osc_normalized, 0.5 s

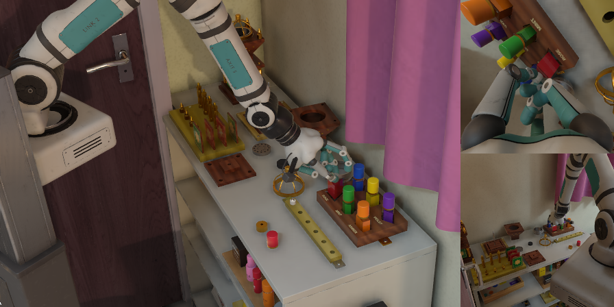R 541 -416 89, 44 -45 -78, 62 78 -10, 14, tips 0 -12 145, -22 7 87, -9 -14 111, -8 14 148, -39 -13 146. Base. Camera -594 -1286 1115, 57 61 -55, 69 -72 -8

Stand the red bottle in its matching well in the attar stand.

[0.000, 0.000, -0.072, 0.000, 0.000, 0.000, 0.99, 0.000, 0.000, 0.000, 0.000, 0.000, 0.000, 0.000, 0.000, 0.000, 0.000, 0.000, 0.000, 0.000, 0.000, 0.000, 0.000, 0.000, 0.000]
